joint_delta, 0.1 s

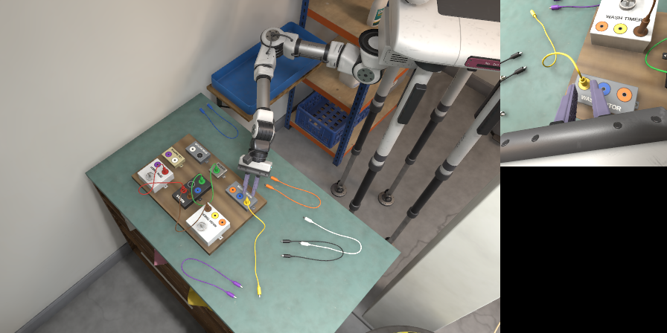R joints 16 89 -104 114 -115 37 27, 596 438 86, 9 68 -73, 99 -13 0, 21. Torso joints 683. Base. Camera 497 1159 1385, 7 -53 -84, -99 -17 2

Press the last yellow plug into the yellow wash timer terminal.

R484587544499657577452500 B500500500
